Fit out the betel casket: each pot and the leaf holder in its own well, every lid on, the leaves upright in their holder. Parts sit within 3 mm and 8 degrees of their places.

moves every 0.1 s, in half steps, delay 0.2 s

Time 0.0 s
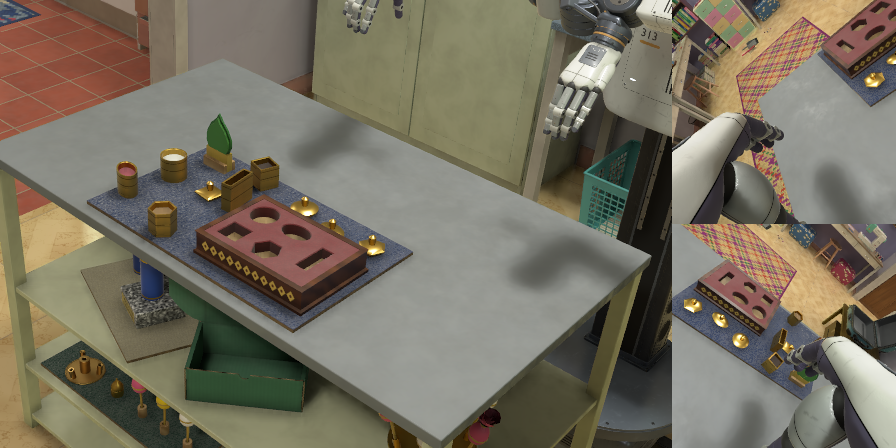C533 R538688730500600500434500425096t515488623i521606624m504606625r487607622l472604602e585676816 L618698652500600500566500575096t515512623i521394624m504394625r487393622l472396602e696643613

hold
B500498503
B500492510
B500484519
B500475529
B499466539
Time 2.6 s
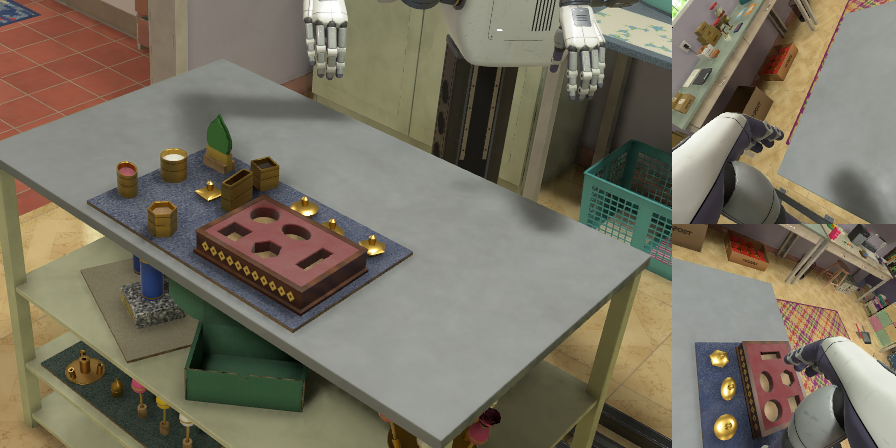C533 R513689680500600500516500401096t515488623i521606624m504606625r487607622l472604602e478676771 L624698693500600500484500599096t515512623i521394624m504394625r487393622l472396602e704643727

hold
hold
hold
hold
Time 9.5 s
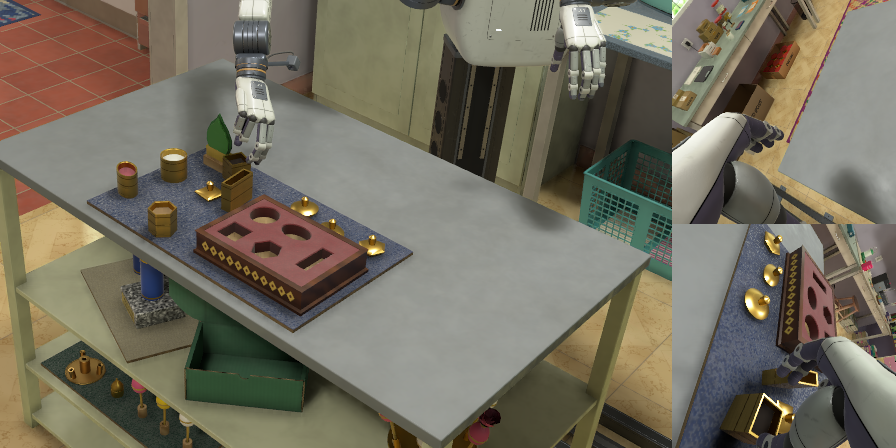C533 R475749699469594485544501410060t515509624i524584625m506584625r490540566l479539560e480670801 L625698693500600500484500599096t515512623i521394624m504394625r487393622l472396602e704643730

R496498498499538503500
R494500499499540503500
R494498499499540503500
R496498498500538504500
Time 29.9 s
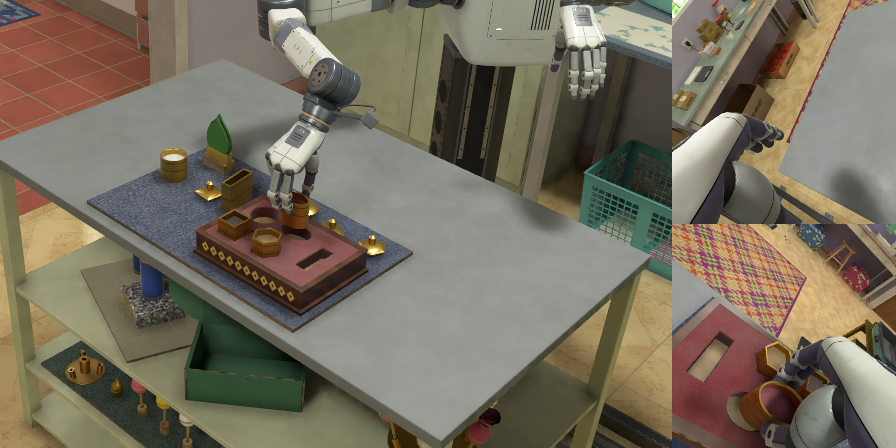C533 R500740638499600500435500424033t515520624i524568626m506569625r490542556l478542551e488691736 L625698693500600500484500599096t515512623i521394624m504394625r487393622l472396602e704643730

hold
hold
R500504500500502500500
R498510497499504498500
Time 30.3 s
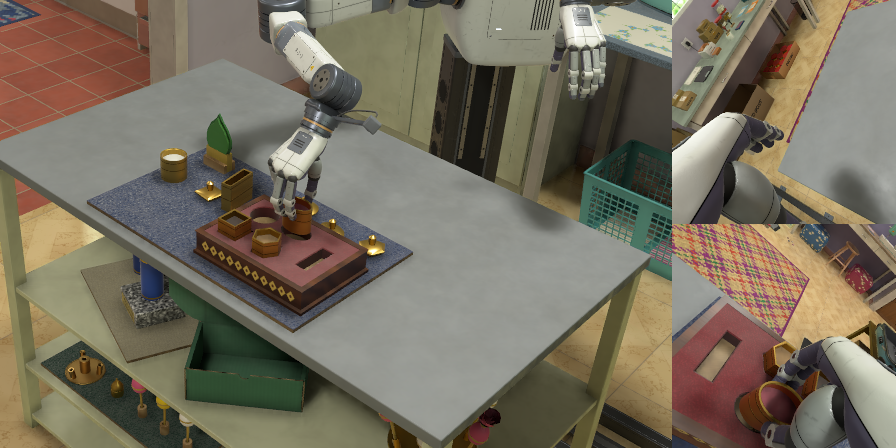C533 R501742637500600500435500424033t515520624i524568626m506569625r490542556l478542551e489692735 L625698693500600500484500599096t515512623i521394624m504394625r487393622l472396602e704643730

R498516497
R499518498
R501522502
R503522501
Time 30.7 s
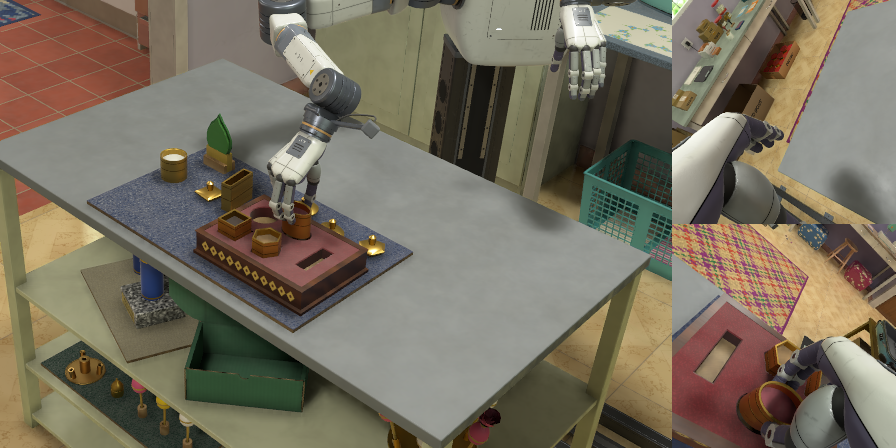C533 R501745637501600499434500425033t515520624i524568626m506569625r490542556l478542551e489692735 L625698693500600500484500599096t515512623i521394624m504394625r487393622l472396602e704643730

R502520499
R500518500
R500512500
R500506500
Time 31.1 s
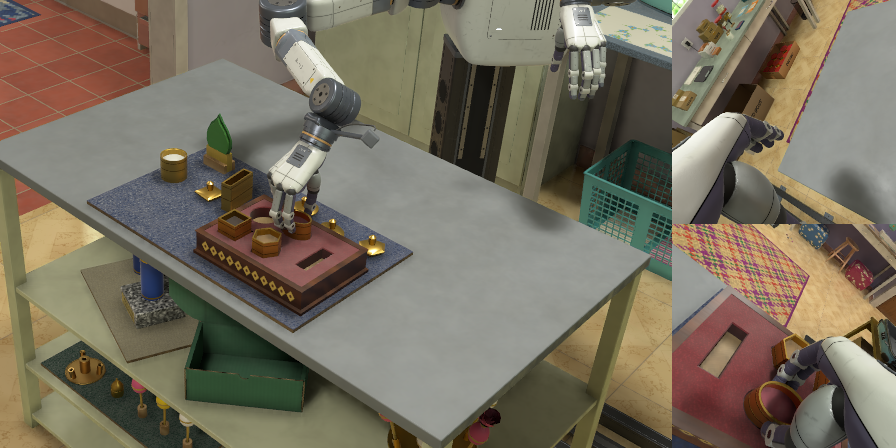C533 R501749637501600499434500425033t515520624i524568626m506569625r490542556l478542551e489693735 L625698693500600500484500599096t515512623i521394624m504394625r487393622l472396602e704643730

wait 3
Rt501510499i499495499m500496499
Rt501500500i500500501m500500501
R500498500t500498500i500502500m500502500
R500494500t500496500i500504500m500504500
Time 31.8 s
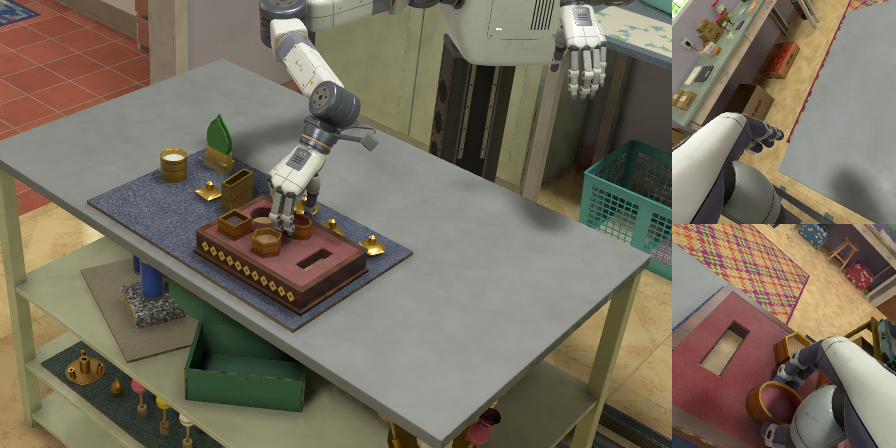C533 R501750637501600499434500425034t515520625i524569626m507569625r490542556l478542551e489694735 L625698693500600500484500599096t515512623i521394624m504394625r487393622l472396602e704643730

R500486500t500494500i500510499m500508499r500499502l500499501
R500476500i500508499r501497503l501498504
R500474500t500500499i500504500m500504500r500499506l500499503
R500478500t500502500l501498505
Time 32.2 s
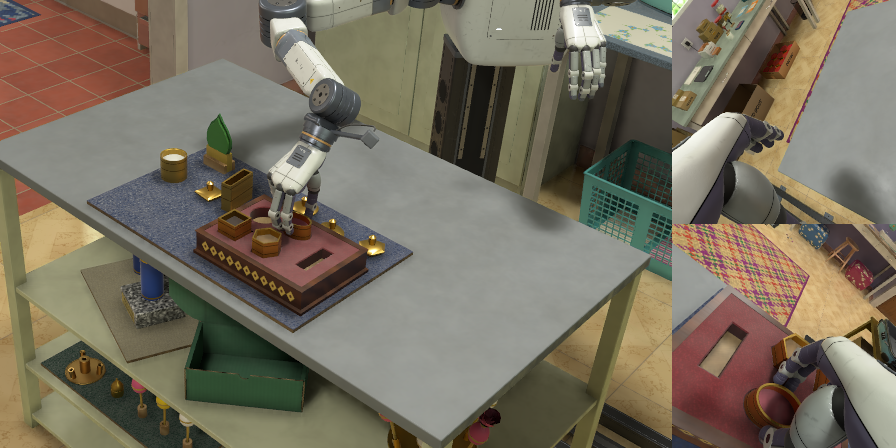C533 R501748637501600499434500425046t515515625i524576626m507575625r490541557l478542551e489694735 L625698693500600500484500599096t515512623i521394624m504394625r487393622l472396602e704643730

R500488500i500499500r500499503l500500503
Rr500500502l500500503
Rr500500502l500500502
Rr500500502
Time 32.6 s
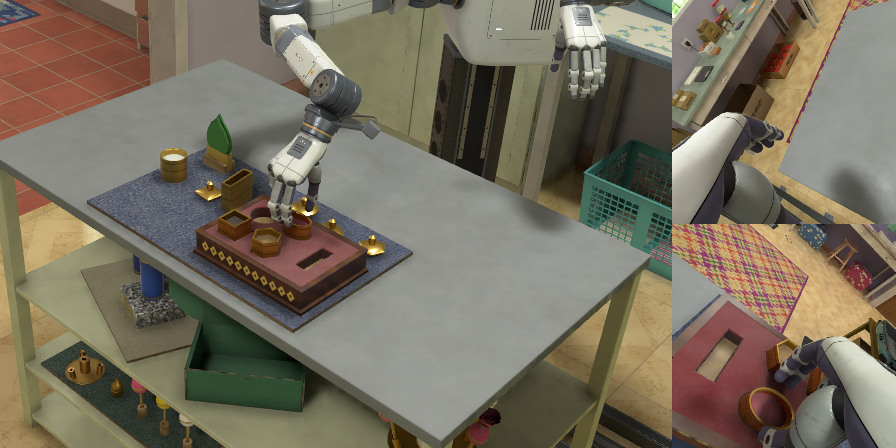C533 R501744637501600499434500425047t515516625i524577626m507578626r490540563l478540557e489693735 L625698693500600500484500599096t515512623i521394624m504394625r487393622l472396602e704643730

R497498502t500495500i500506500m500506500r500500502
R488488515t500483500i500518500m500517500r500500502l501500501
R475480535500496500500t500479500i500521500m500521500
R456484561500494500500
R441492582500492500500l500499501
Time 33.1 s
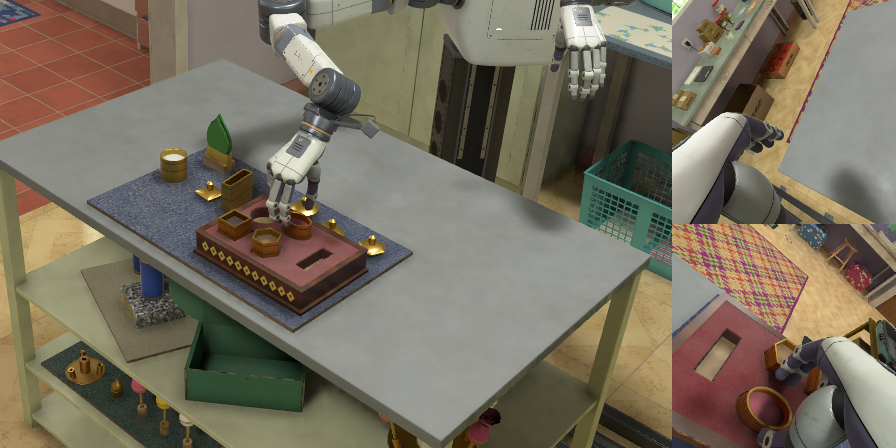C533 R500744638501600499434500425059t515510625i524584626m507584626r490540565l478540558e488692736 L625698693500600500484500599096t515512623i521394624m504394625r487393622l472396602e704643730

R434498591500490500500i500502500
R433500589500490500500
R434502591502492499500
R435502588502492499500e482466599
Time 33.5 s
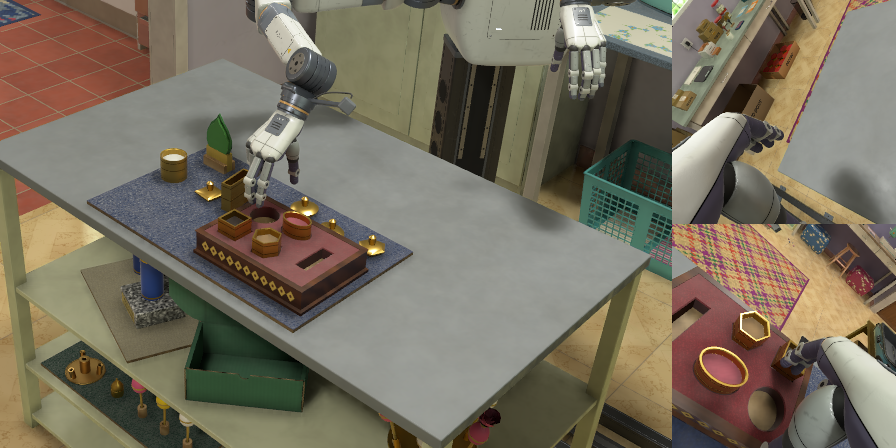C533 R489741653500600499438499421090t515494625i524599626m507599626r490540566l479539560e480687753 L625698693500600500484500599096t515512623i521394624m504394625r487393622l472396602e704643730

R443506578500492500500e491474584
R452514563500494500500
R471522540500496500500
R484526520
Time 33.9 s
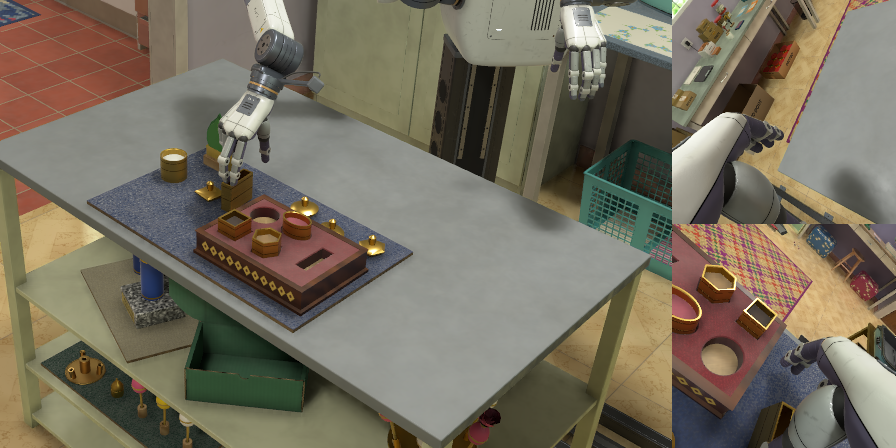C533 R477742670500600500443500418091t515494625i524600626m507599626r490540566l478539560e476680774 L625698693500600500484500599096t515512623i521394624m504394625r487393622l472396602e704643730

R496518505503498501500
hold
R500500500500500500500
hold
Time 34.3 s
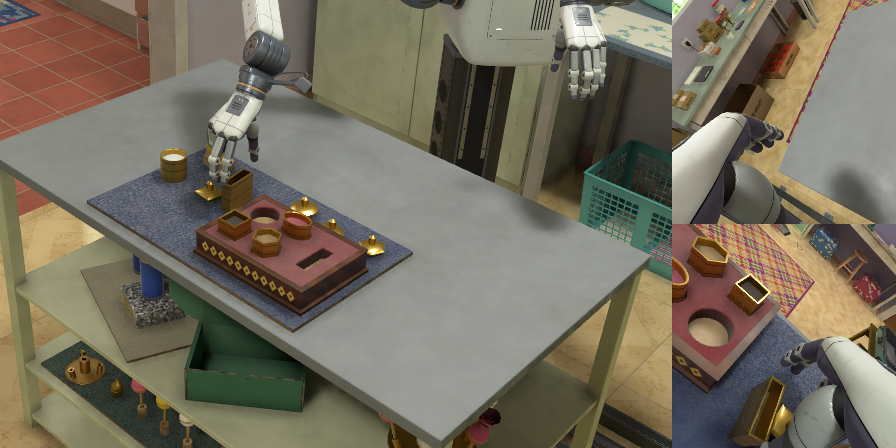C533 R472746677500600500445500416091t515494625i524600626m507599626r490540566l478539560e476677778 L625698693500600500484500599096t515512623i521394624m504394625r487393622l472396602e704643730

hold
R500514500t500504500i500496500m500496500
R500526500
R500530500i500496500m500496500
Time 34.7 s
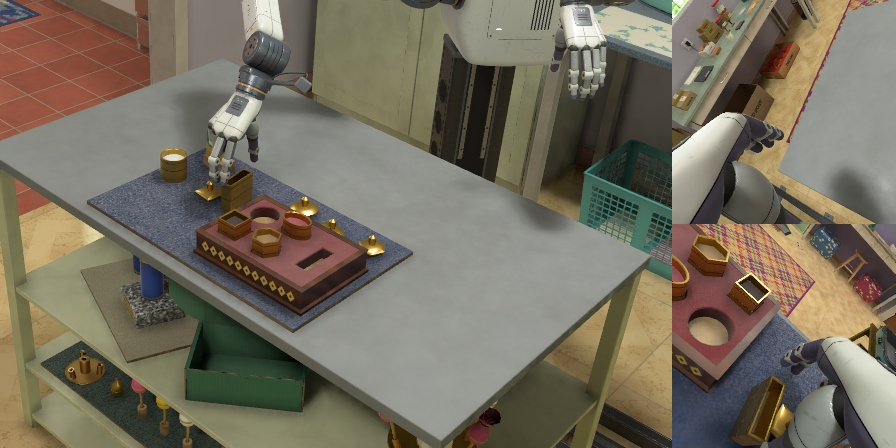C533 R472746677500600500445500416091t515494625i524600626m507599626r490540566l478539560e476677778 L625698693500600500484500599096t515512623i521394624m504394625r487393622l472396602e704643730

R501524497t500503500i500496500m500496500
R502518499t500503500i500496500m500495500
R500512500t500503500i500496500
R500506500t500503500i500497500m500495500
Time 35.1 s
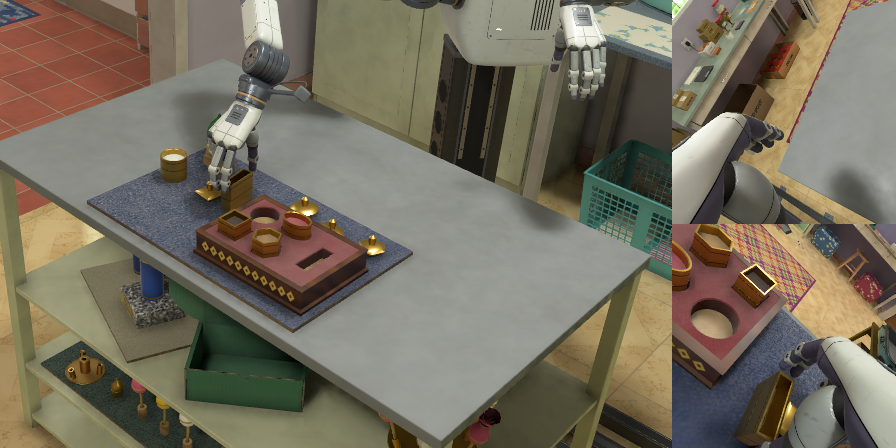C533 R472752677500600500445500416081t515499625i524594626m507595626r490540566l478539560e476678777 L625698693500600500484500599096t515512623i521394624m504394625r487393622l472396602e704643730

R500502500t500503500i500496500m500495500
Ri500496500m500495500
Rt500503500i500496500m500495500
Ri500496500m500500499
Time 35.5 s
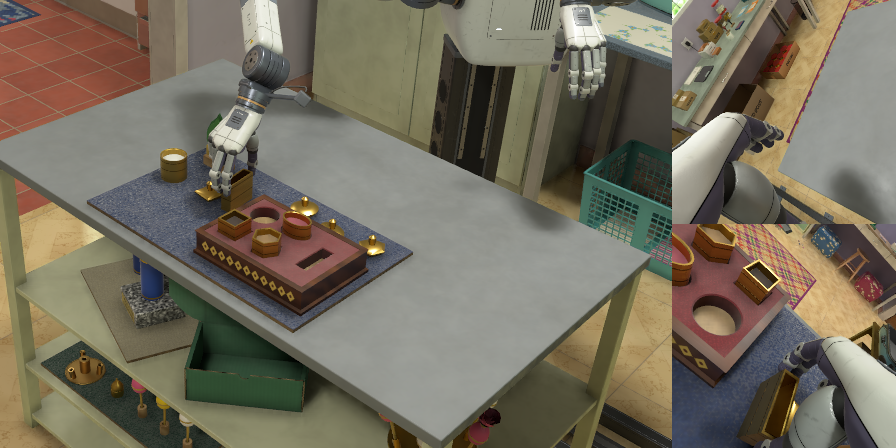C533 R472753677500600500445500416072t515503625i524590626m506589626r490540566l478539560e476678776 L625698693500600500484500599096t515512623i521394624m504394625r487393622l472396602e704643730

Rt500498500i500496500m500501500
Rt500502500i500499500m500498500
Rt500510500i499497500m500494500r500501498l500501498
Rt500518500i499494500m500491499r500500497l501500497
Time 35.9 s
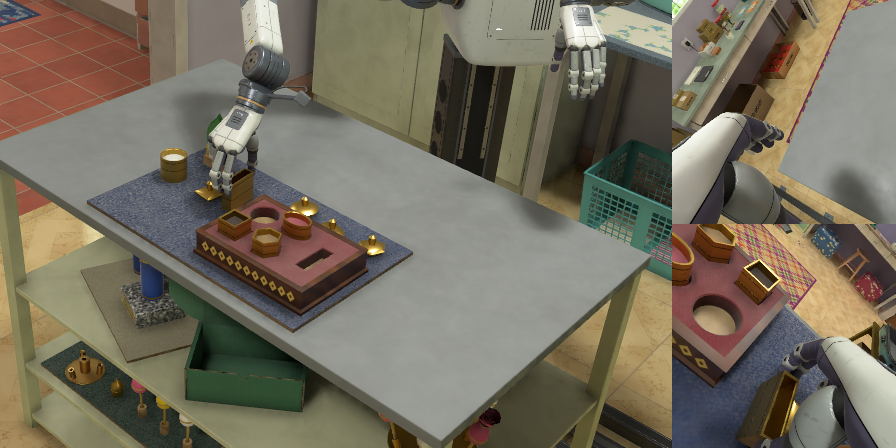C533 R472753677500600500445500416070t515502625i524586626m506588625r490540566l478539560e476678776 L625698693500600500484500599096t515512623i521394624m504394625r487393622l472396602e704643730

Rt500518500i499493500m500491499l501501497
Rt501518499i500491499m500490498r500500497l501501497
R500496500t501517499r500500497
R500480500r500500497l500500498
R504458495i499492500r500500497l500500498
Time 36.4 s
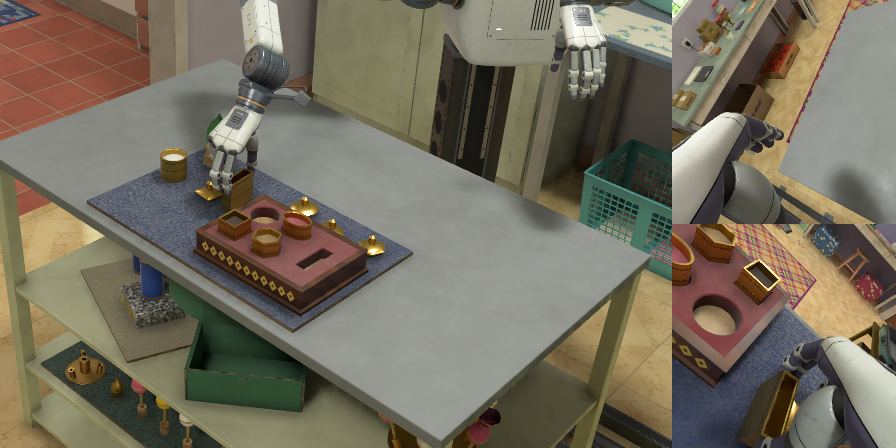C533 R472753677500600500445500416066t515505625i524586626m507586625r490540563l479540556e476678776 L625698693500600500484500599096t515512623i521394624m504394625r487393622l472396602e704643730

R513432480500502500500
R525416461500504500500i499493500r500501497l500501498
R540424440500506500500
R550442421500506500500
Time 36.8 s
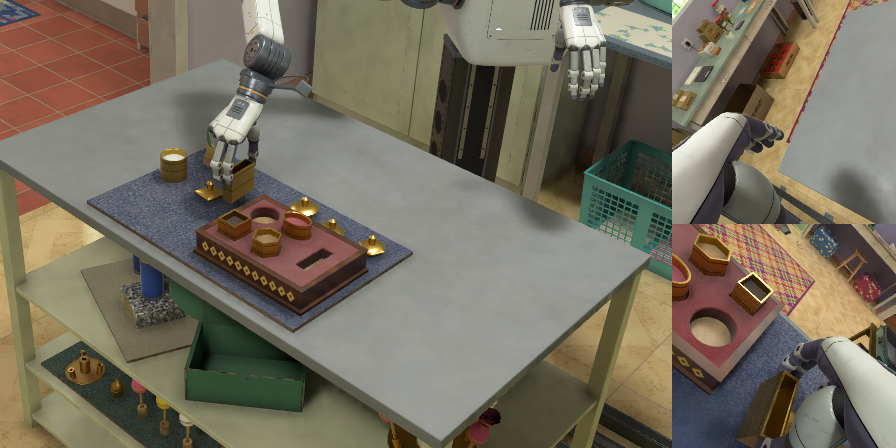C533 R473745675500600500445500417066t515504625i524585625m507585625r490540559l479540554e476678777 L625698693500600500484500599096t515512623i521394624m504394625r487393622l472396602e704643730

R557460410500504500500r500501498l500501498
R559472406500504500500
R561484405500506500500
R560490408500506500500r499502499
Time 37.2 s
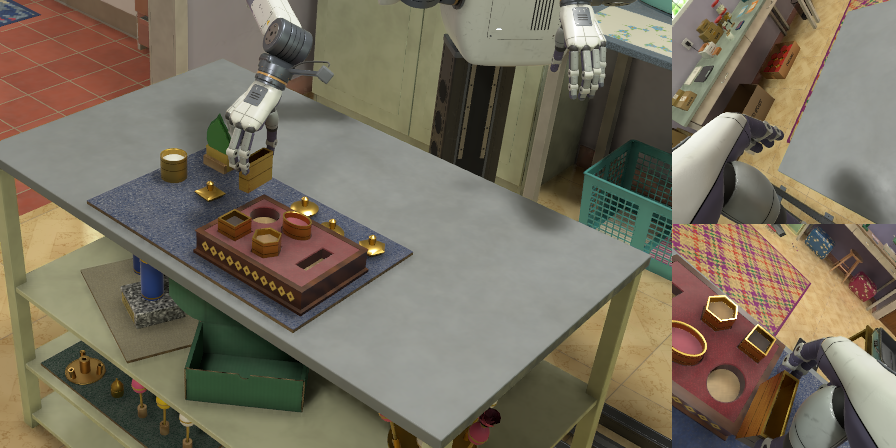C533 R482732660500600500442500419066t515505625i524585625m507585625r490541557l478541552e478683762 L625698693500600500484500599096t515512623i521394624m504394625r487393622l472396602e704643730

R562496407500504500500e545516399
R561500405499504503500e556512397
R559502406499506503500
R561512410500506500500
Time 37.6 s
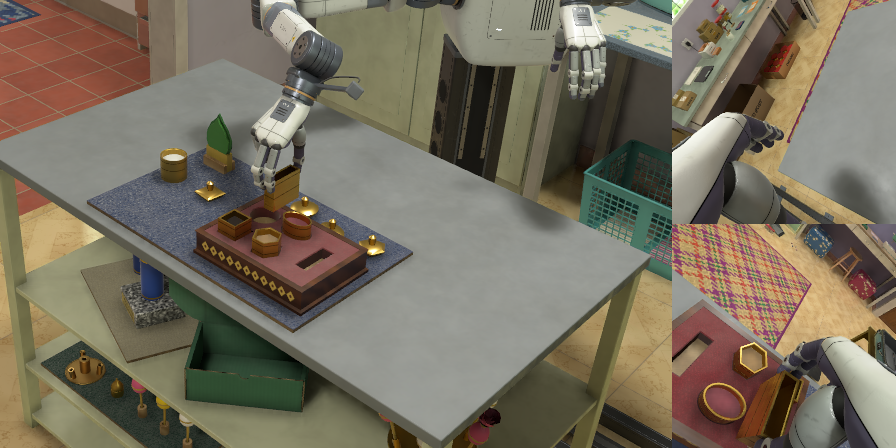C533 R495730640501600500439501421066t515505625i524585625m507585625r490543556l478542551e486689740 L625698693500600500484500599096t515512623i521394624m504394625r487393622l472396602e704643730

R551524423
R538534441498504501500
R519536467
R508530486
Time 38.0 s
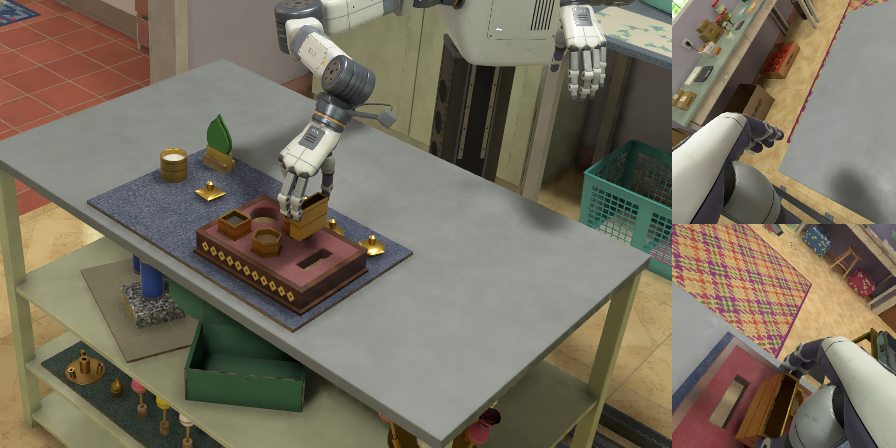C533 R506732623500600501436501423066t516505625i524585625m507585625r490543556l478542551e500692721 L625698693500600500484500599096t515512623i521394624m504394625r487393622l472396602e704643730

R501518497
hold
hold
hold
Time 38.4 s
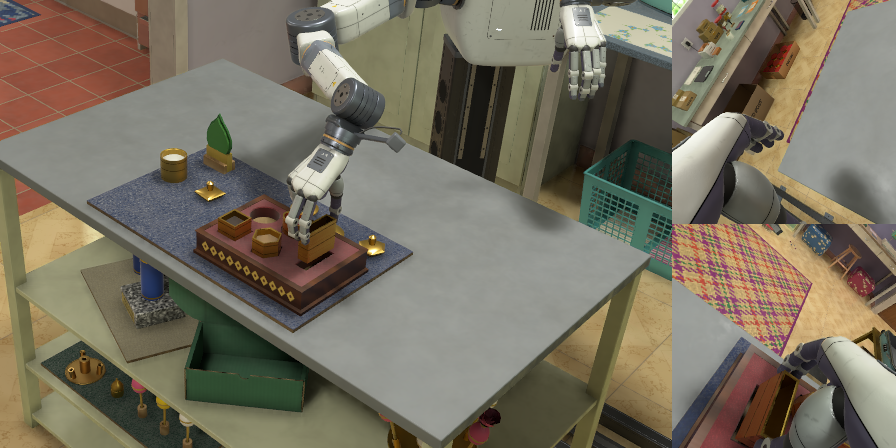C533 R510739617500600500435500424066t516505625i524585625m507585625r490543556l478542551e504694717 L625698693500600500484500599096t515512623i521394624m504394625r487393622l472396602e704643730

R497506499
R494514499500498500500
R497518499
R500518500
R500520500
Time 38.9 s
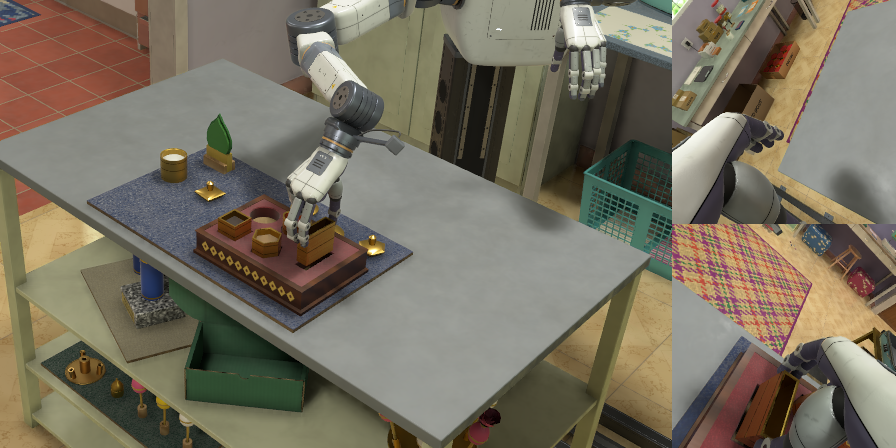C533 R509740617500600500435500424066t516505625i524585625m507585625r490543556l478542551e504695717 L625698693500600500484500599096t515512623i521394624m504394625r487393622l472396602e704643730

R500522500
R500520500
R500518500
R500512500
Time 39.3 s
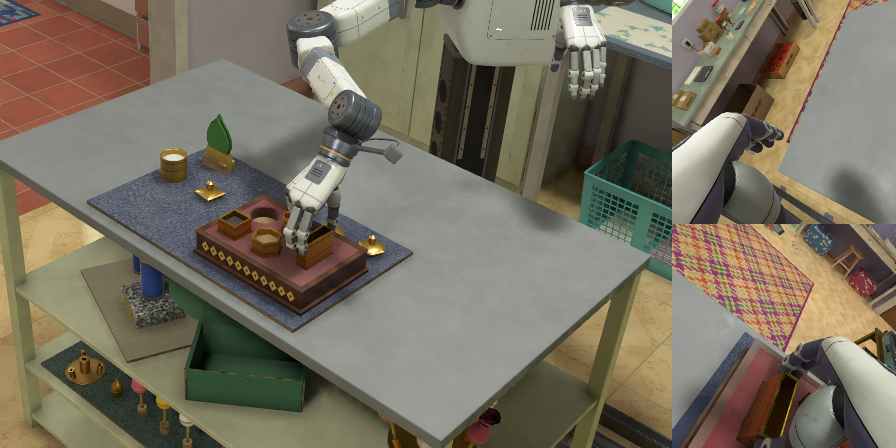C533 R509745617500600500436500424066t516505625i524585625m507585625r490543556l478542551e504696717 L625698693500600500484500599096t515512623i521394624m504394625r487393622l472396602e704643730

R500506500
hold
R500504500
hold
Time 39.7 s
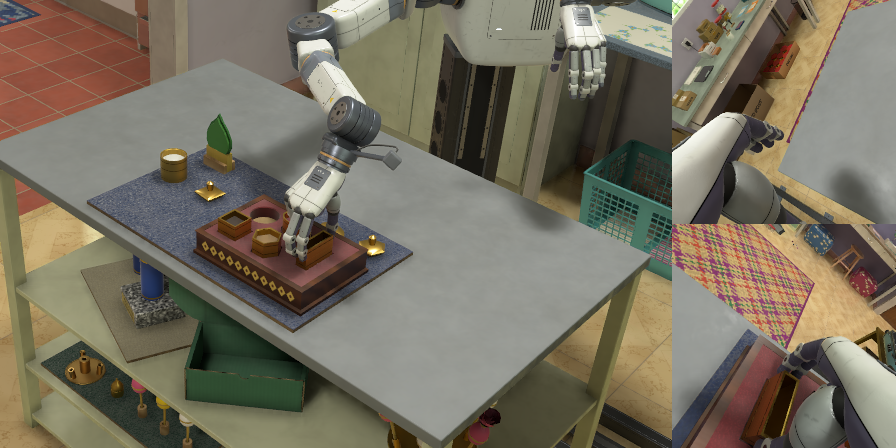C533 R509747617500600500436500424066t516504625i524585625m507585625r490543556l478542551e505697717 L625698693500600500484500599096t515512623i521394624m504394625r487393622l472396602e704643730

hold
Rt500509500i500496500m500496500
R500502500t500499500i500499500m500499500
R500500500t500498500i500502500m500502500
R500492500t500496500i500504500m500504500e497488499
R501472502t500494500i500509500m500509500r500499502l500499501
R494454509t500496500i500507500r501496503l501497503
R470458535t500499500m500504500r500499505l500499504
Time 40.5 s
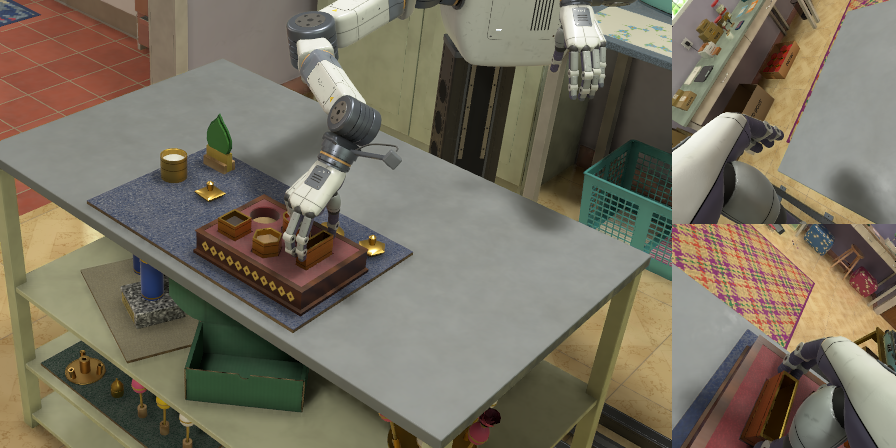C533 R509746617500600500436500424073t515501624i524589625m507588625r490543556l478542551e504697717 L625698693500600500484500599096t515512623i521394624m504394625r487393622l472396602e704643730

R445474563t500502500r500499504l500499503
R430490580r500500507l501499506
R425498584r500499505
R429500582502502499500r500500504
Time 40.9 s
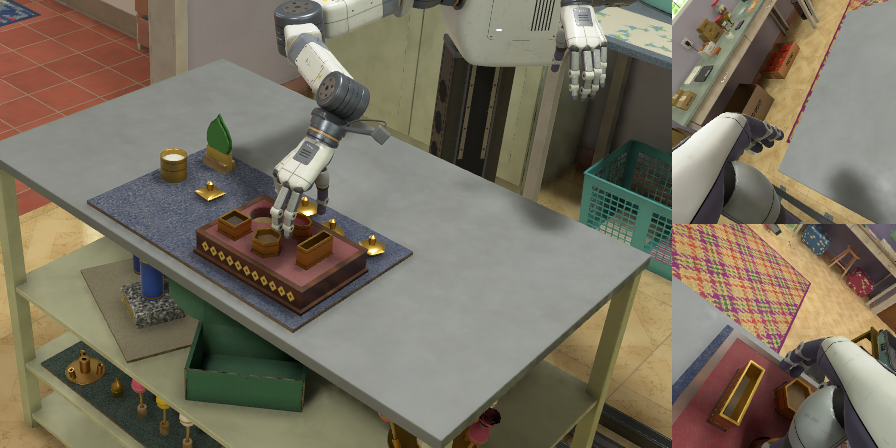C533 R502739626500600500436500424080t516499624i524594625m507594625r490541561l478540555e497693723 L625698693500600500484500599096t515512623i521394624m504394625r487393622l472396602e704643730

R429500582
R431500581
R429500582
R429500582
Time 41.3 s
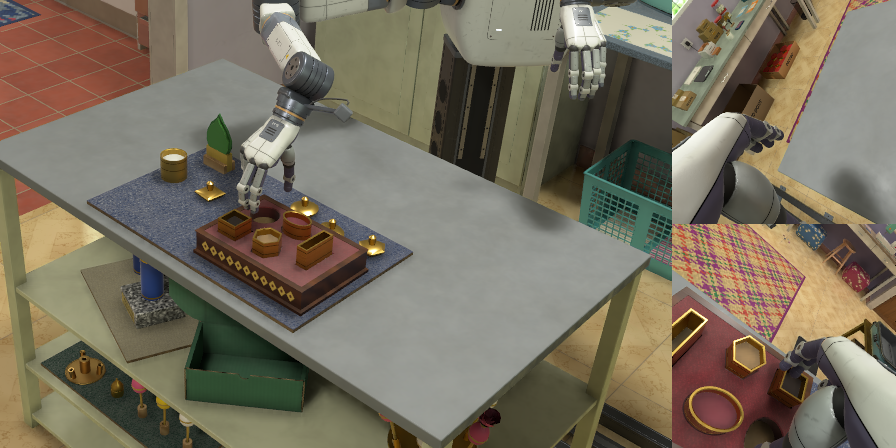C533 R489739641500600500435500424080t516500624i524594625m507594625r490540566l479539559e485690741 L625698693500600500484500599096t515512623i521394624m504394625r487393622l472396602e704643730

R429500582
R430500584500502500500
R430500584
R429498582e492470581
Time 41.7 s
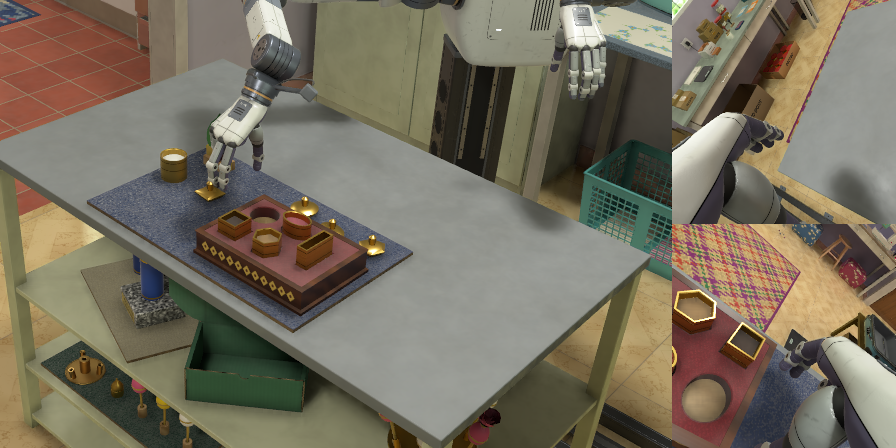C533 R472739661500600500435500424080t516500624i524594625m507594625r490540566l479539559e478684760 L625698693500600500484500599096t515512623i521394624m504394625r487393622l472396602e704643730

R427498583
R429500582
R429502582
R431508581
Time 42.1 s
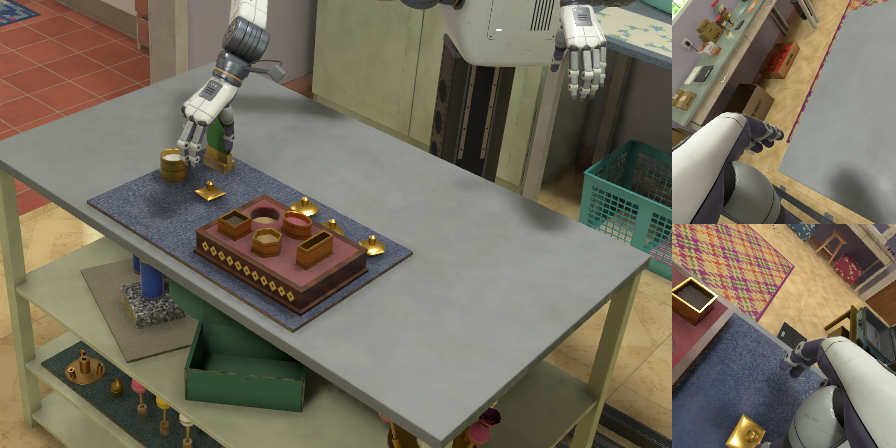C533 R457739678500600500434500425080t516500624i524594625m507594625r490540566l479539559e476677777 L625698693500600500484500599096t515512623i521394624m504394625r487393622l472396602e704643730

R433516577500502500500
R444530566e506494539
R459540547
R478540525
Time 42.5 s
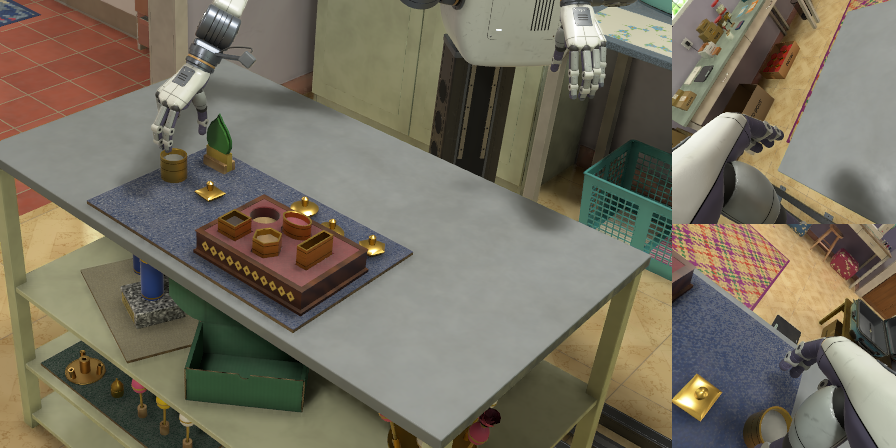C533 R442741695500600500434500425080t516500624i524594625m507594625r490540566l479539559e478672790 L625698693500600500484500599096t515512623i521394624m504394625r487393622l472396602e704643730

R490532511500500500500
R498518501
R500506500
hold
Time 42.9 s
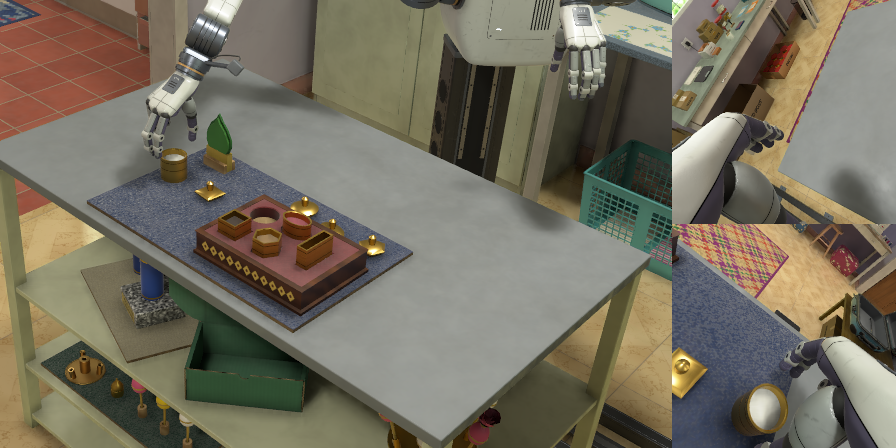C533 R438749700500600500434500425080t516500624i524594625m507594625r490540566l479539559e478672793 L625698693500600500484500599096t515512623i521394624m504394625r487393622l472396602e704643730

hold
R500512500t499505500i500495500m500495500
R500522500
R500526500t500505500i500495500m500495500
R499522498t500505500i500495500m500495500
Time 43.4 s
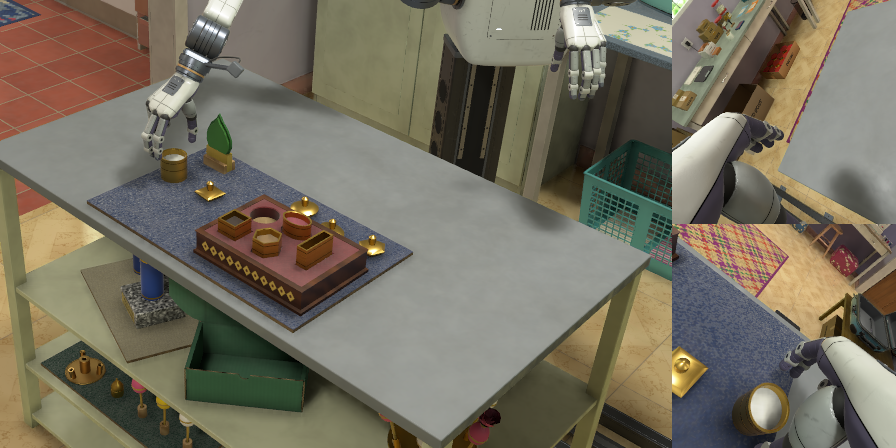C533 R438750700500600500434500425078t515500624i524593625m507593625r490540566l479539559e478672792 L625698693500600500484500599096t515512623i521394624m504394625r487393622l472396602e704643730

R498520501t500505500i500495500m500495500
R498516501t500504500i500495500m500495500
R500512500t500504500i500495500m500495500
Rt500504500i500495500m500495500
